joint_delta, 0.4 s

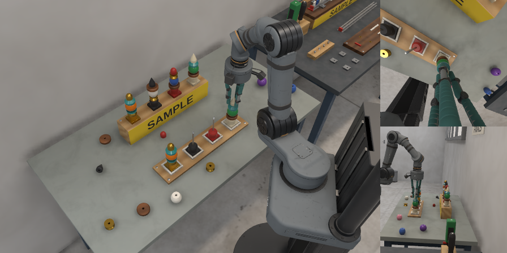R joints 44 8 6 127 -14 55 -106, 329 -315 999, 0 0 -100, 62 -79 0, 25. Torso joints 768. Base. Camera 276 707 2027, 14 -63 -76, -98 -22 0

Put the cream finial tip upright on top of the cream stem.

R424618514482494510945495 B500500500
